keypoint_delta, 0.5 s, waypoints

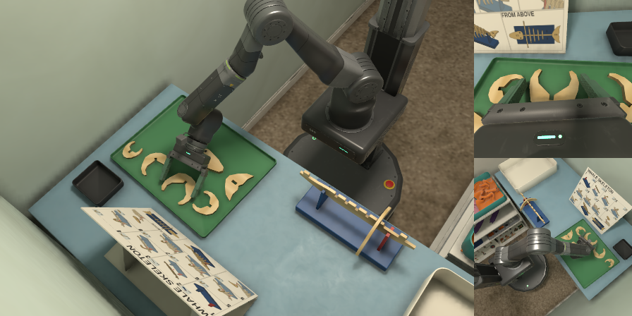R -261 1157 622, -44 56 -70, -85 0 53, 110. Base. Camera 1185, -6 85 52, 100 7 0

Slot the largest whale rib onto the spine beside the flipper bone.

R500509500486500508513500491 B500500500
